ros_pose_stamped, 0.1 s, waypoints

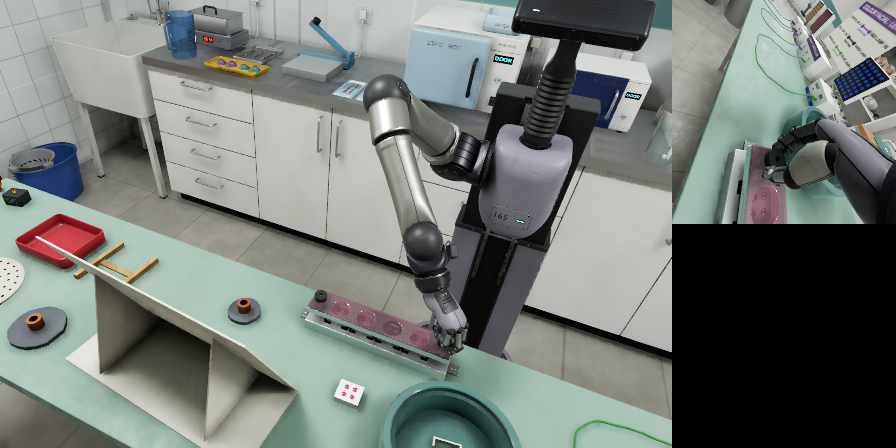R 470 -53 77, 0 0 -100, 57 82 0, 20, tips 13 21 106, 21 54 106, 5 54 106, -9 34 55. Base. Camera 1072 -44 765, -74 -30 -61, -42 91 5
pose: {position: {x: 0.4696, y: -0.0533, z: 0.0769}, orientation: {x: 0.298, y: 0.955, z: -0.001, w: 0.001}}
gripper: {position: 0.0205}
thumb: {thumb_x: 0.0128, thumb_y: 0.0212, thumb_z: 0.1057}
index: {index_x: 0.0208, index_y: 0.0543, index_z: 0.1057}
middle: {middle_x: 0.0055, middle_y: 0.0542, middle_z: 0.1061}
ring: {ring_x: -0.0085, ring_y: 0.0338, ring_z: 0.0554}
base: {forward: 0.0000, left: 0.0000, turn_left: 0.000}

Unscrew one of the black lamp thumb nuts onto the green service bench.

pose: {position: {x: 0.4707, y: -0.0534, z: 0.0766}, orientation: {x: 0.026, y: 1.000, z: -0.003, w: 0.001}}
gripper: {position: 0.0041}
thumb: {thumb_x: 0.0144, thumb_y: 0.0412, thumb_z: 0.0979}
index: {index_x: 0.0187, index_y: 0.0501, index_z: 0.1029}
middle: {middle_x: 0.0044, middle_y: 0.0494, middle_z: 0.1018}
ring: {ring_x: -0.0085, ring_y: 0.0338, ring_z: 0.0534}
base: {forward: 0.0002, left: -0.0003, turn_left: 0.000}
